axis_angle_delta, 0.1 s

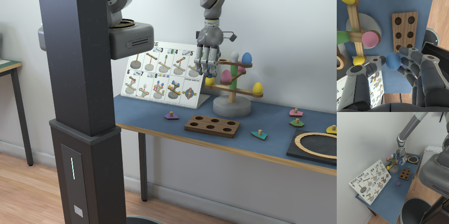R 474 -94 230, -1 -1 -100, -98 -19 1, 39, tips 0 -31 176, 30 24 177, 0 31 178, -30 24 177. Base. Camera -738 -926 668, 69 61 -39, 66 -75 -1

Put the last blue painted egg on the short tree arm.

position: 4.8 1.4 2.4; rotation: 0.30 -0.14 0.94 1.7; gripper: 2.3; thumb: 0.0 0.5 -0.1; index: 0.0 -0.1 0.0; middle: 0.0 -0.7 -0.1; ring: 0.0 -0.1 0.0
base: 0.0 0.0 0.0
